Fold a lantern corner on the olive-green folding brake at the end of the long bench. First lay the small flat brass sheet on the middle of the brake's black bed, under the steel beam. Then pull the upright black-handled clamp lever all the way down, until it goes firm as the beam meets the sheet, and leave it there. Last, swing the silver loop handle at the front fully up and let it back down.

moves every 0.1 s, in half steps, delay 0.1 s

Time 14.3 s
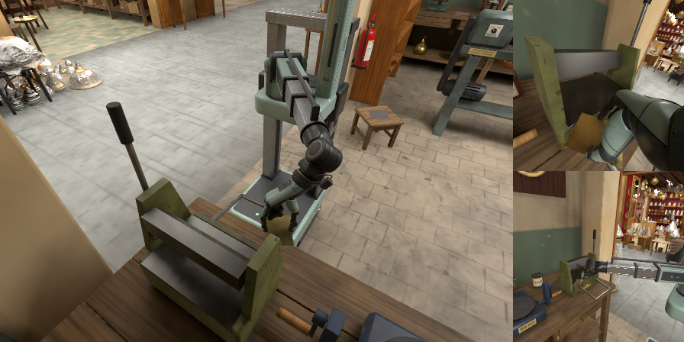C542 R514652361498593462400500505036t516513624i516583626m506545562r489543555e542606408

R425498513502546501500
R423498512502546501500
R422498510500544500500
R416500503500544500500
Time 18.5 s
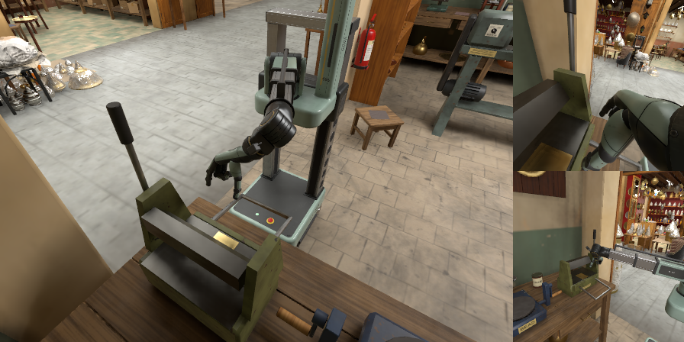C542 R477632379477591464415500553054t515499625i515594625m506543574r490541566e516591410

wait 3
Rt500499500i501502500m500500504r500499501
Rt500495500i503506500m499503521r499498513
Rt501491499i505509499m498525542r498508537
Rt501491499i505509499m498549543r497546552
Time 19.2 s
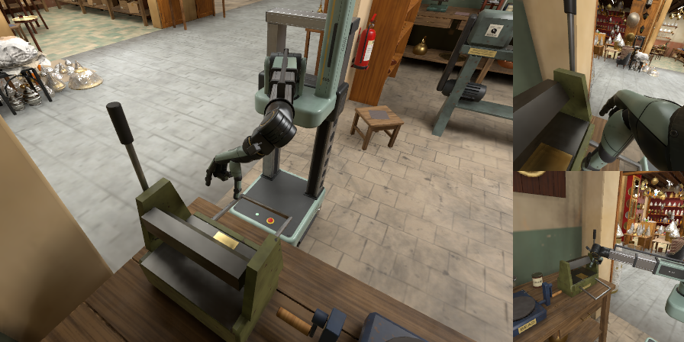C542 R477632379477591465415500553058t514498625i516597625m506543582r490539570e516591410

Rt500494499m499556526r498562538
Rm500532508
Rm500518500r501525500
Rr500511499
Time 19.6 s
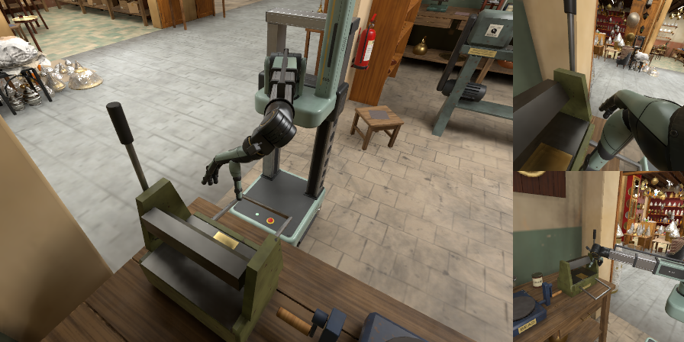C542 R477632379477591465415500553096t515488623i521606624m504599626r487596623e516591410

R497498501t500501500i500498500m500498499r500500499
R493488501t500504501i500495501m500491500r500493499
R486476503t500507501i500493501m500488500r500490499
R473452506t500510501i500491501m500489500r500490500
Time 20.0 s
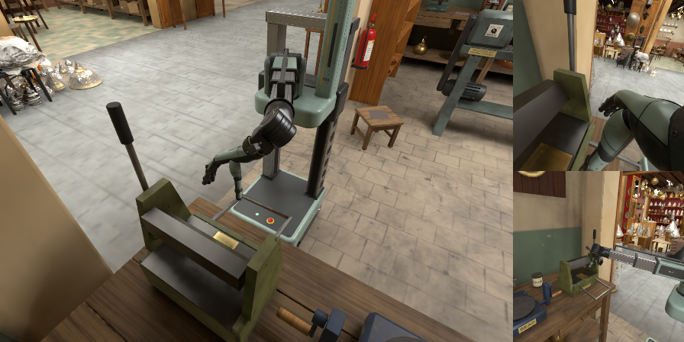C542 R477631379477591465415500553096t515490623i521603625m504600625r488600622e516590410

R461430509501500498500t500511500i500490500m500489500r500490500
R448402510t500510500i500490500m500490500r500489500
R438384512503500499500t500510500i500490500m500490500r500489500
R433374512503502499500t500510500i500490500m500495500r500495500
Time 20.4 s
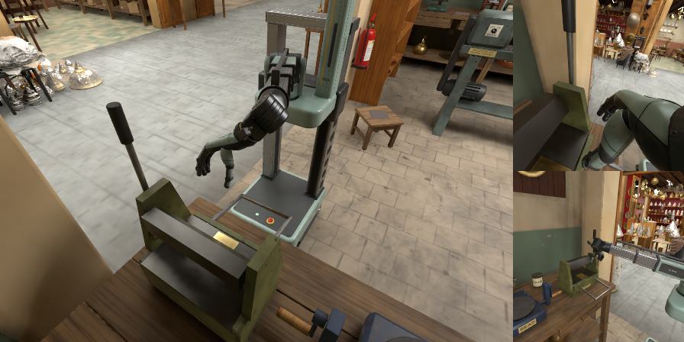C542 R471620380478591465415500553070t515503624i521590625m504586625r488587621e510580411

R431372514t500511500i500490500m500495500r500495500
R431372514503500499500t500503500i500498500m500498500
R430370515503500499500t501511499i500494499m500494499
R431370514503500499500t500501500i500498500m500499500
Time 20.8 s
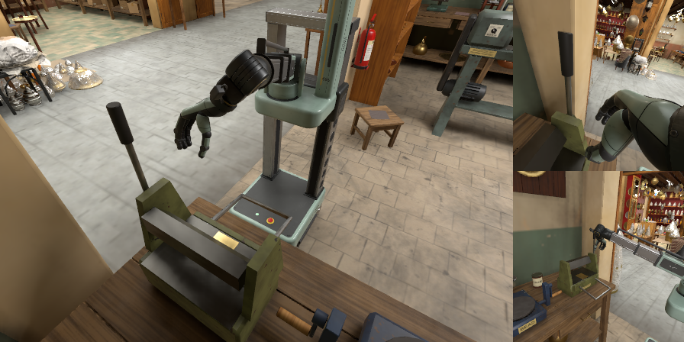C542 R458597383479592466416500554050t515514624i521579625m504579625r488579621e500560411

R430372511t500502500i500498500m500499500
R423384497503500499500t500498500m500501500
R417402479t500499500m500501500
R417440455
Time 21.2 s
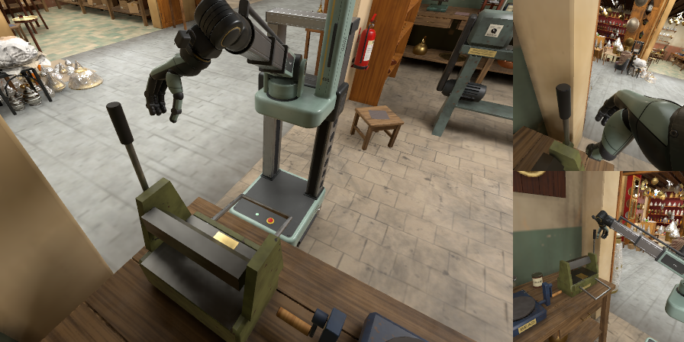C542 R446574385480592468416500554045t515517624i521577625m504577625r488578621e488539410

R428476440
R445502441
R461510450
R472508464
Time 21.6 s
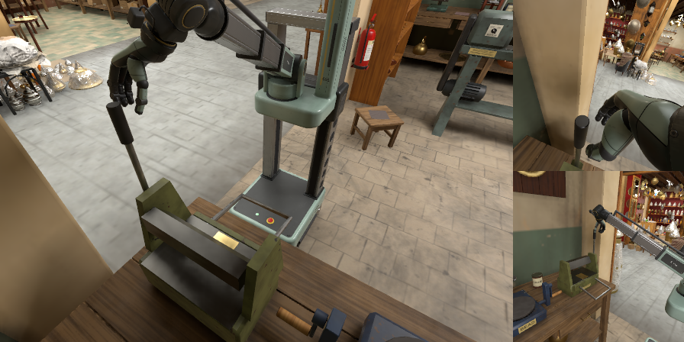C542 R433567375480593469416500554046t515517624i521577625m504577625r488578621e476532400

R479508473
hold
hold
hold
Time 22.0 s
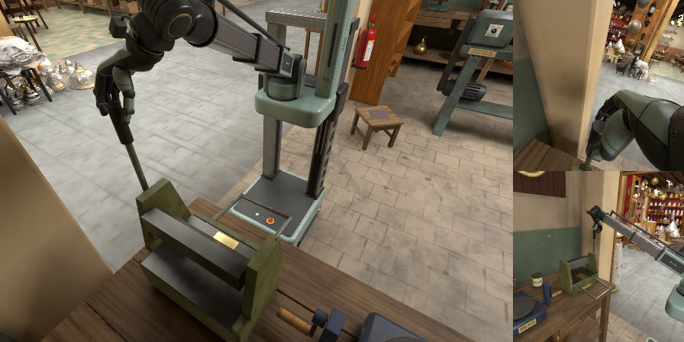C542 R429568370480593468416500554046t515517624i521577625m504577625r488578621e472533395

hold
R498500499
hold
hold
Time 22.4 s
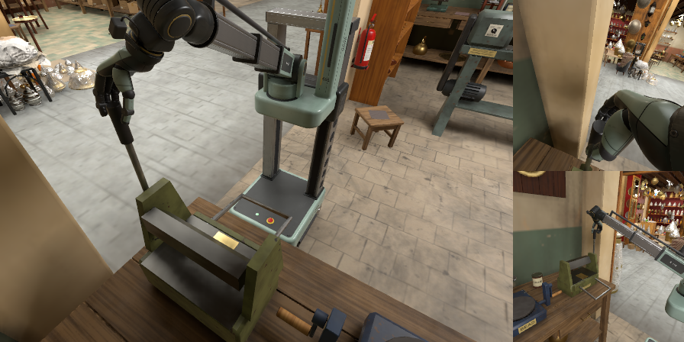C542 R429569369480593468416500554046t515517624i521577625m504577625r488578621e472533395

hold
hold
R500500500
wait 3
R497498501t500501500i500499500m500499500r500498500
Rt500505500i500495500m500496500r500495500
hold
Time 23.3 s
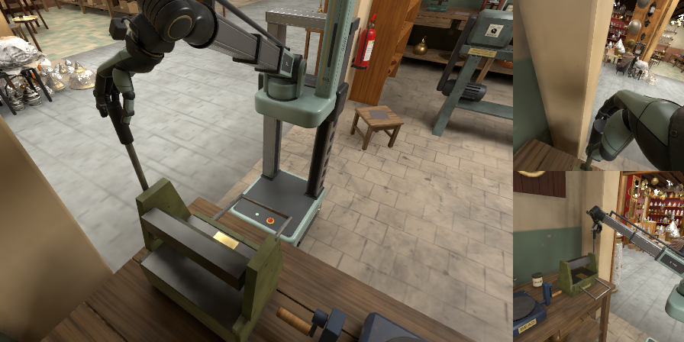C542 R429569369480593468416500554045t515517624i521577625m504577625r488577621e472533395

Rt500504500i500495500m500496500r500495500
Rt500504500i500496500m500496500r500495500
Ri500496500m500496500r500495500
Rt500504500i500496500m500496500r500495500
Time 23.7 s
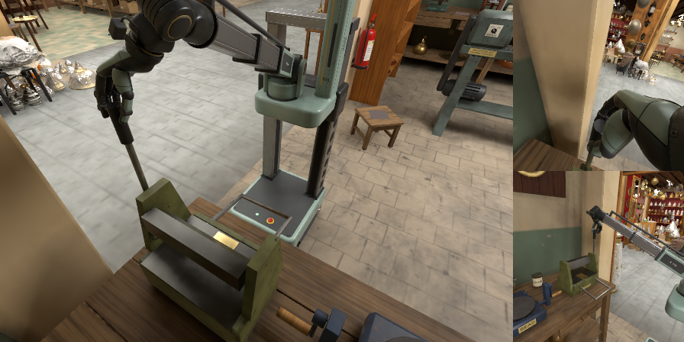C542 R429569369480593468416500554033t515523624i521570625m504571625r488570622e472533395

Rt500504500i500496500m500496500r500495500
Rt500504500i500496500m500496500r500495500
Rt499504500i500495500m500496500r500495500
Rt499499500i500495500m500496500r500495500
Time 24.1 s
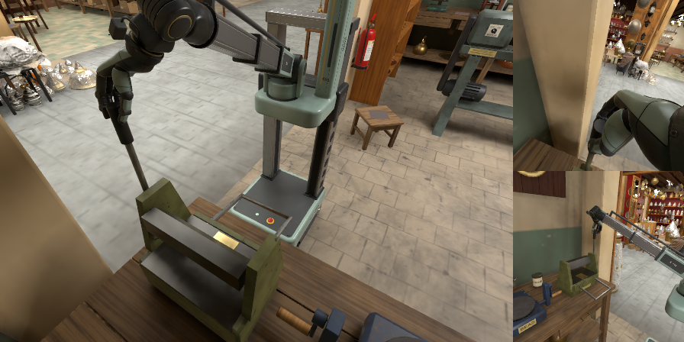C542 R429569369480593468416500554024t516526625i521565625m504566625r488564622e472533395

Ri500495500m500501500r500495500
Rt501514497i500494498m500498499r500498500
Rt503528491i499489496m500494498
R499500502t503529490i499488495m500493498
